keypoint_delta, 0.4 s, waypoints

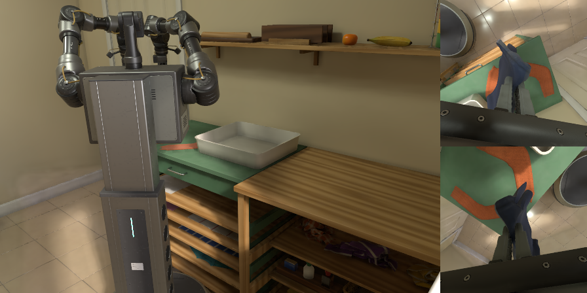R -301 318 1983, -1 99 13, 12 13 -98, 7. L -472 319 1963, -1 99 14, -12 -14 98, 7. Base. Camera 704, -1 34 94, 100 4 0

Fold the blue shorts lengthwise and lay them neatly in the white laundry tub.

R502499499500501496499500505 L502499499500501496499500505 B500500381
